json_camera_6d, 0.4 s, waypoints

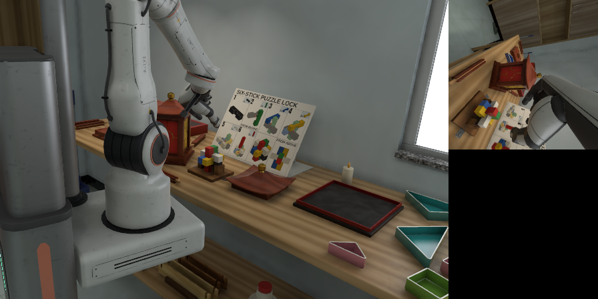R -62 -105 1394, 41 53 74, -70 -34 63, 43, tips 21 22 176, 21 111 178, 9 62 105, -14 57 93, -30 56 84. Base. Camera 585, 5 -94 -33
{"arm": {"position": [-0.062, -0.105, 1.394], "rotation": [-0.590, 0.774, -0.232, -0.695, -0.340, 0.633], "gripper": 0.043, "thumb": [0.021, 0.022, 0.176], "index": [0.021, 0.111, 0.178], "middle": [0.009, 0.062, 0.105], "ring": [-0.014, 0.057, 0.093], "little": [-0.030, 0.056, 0.084]}, "base": [0.000, 0.000, 0.000]}

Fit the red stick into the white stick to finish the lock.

{"arm": {"position": [-0.063, -0.111, 1.387], "rotation": [-0.591, 0.768, -0.246, -0.700, -0.337, 0.630], "gripper": 0.043, "thumb": [0.021, 0.022, 0.176], "index": [0.021, 0.111, 0.178], "middle": [0.009, 0.062, 0.105], "ring": [-0.014, 0.057, 0.093], "little": [-0.030, 0.056, 0.084]}, "base": [0.000, 0.000, 0.000]}
